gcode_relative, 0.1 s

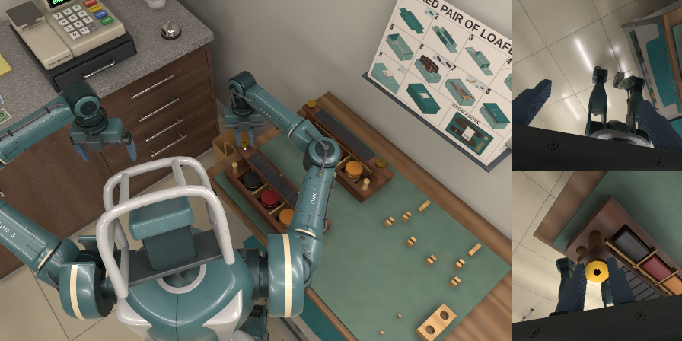R 528 -120 170, -18 -1 -98, 5 -100 0, 27. L 356 217 344, 0 0 -100, 0 -100 0, 110. Base. Camera -295 -151 1254, 55 0 -83, -1 -100 0

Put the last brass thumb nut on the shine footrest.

T1 G91 G1 X-2.8 Y0.0 Z0.1 A0.0 B-0.8 C0.0 S0.0
